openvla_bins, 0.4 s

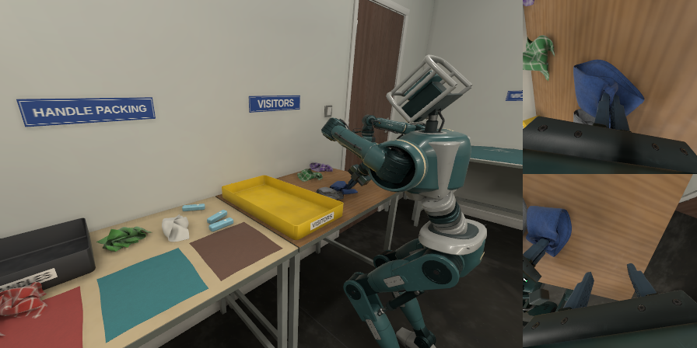R 620 -108 1408, 2 95 30, 37 -29 88, 61. L 490 69 1311, -29 66 69, 49 73 -48, 5. Base. Camera 1287, -2 -95 -30

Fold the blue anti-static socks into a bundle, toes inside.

128 128 128 128 128 128 140 129 130 127 128 128 128 0 128 128 128
